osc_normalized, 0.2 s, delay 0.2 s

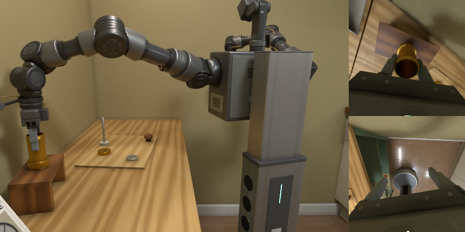R 607 -180 1082, 0 0 -100, 0 -100 0, 110. L -36 848 1005, 0 1 -100, 100 9 0, 51. Base. Camera -897 639 1283, 93 -28 -23, -28 -96 0

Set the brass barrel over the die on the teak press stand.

[0.000, 0.000, 0.000, 0.000, 0.000, 0.000, -1.00, 0.000, 0.000, 0.000, 0.000, 0.001, -0.417, 0.25, 0.000, 0.000, 0.000]
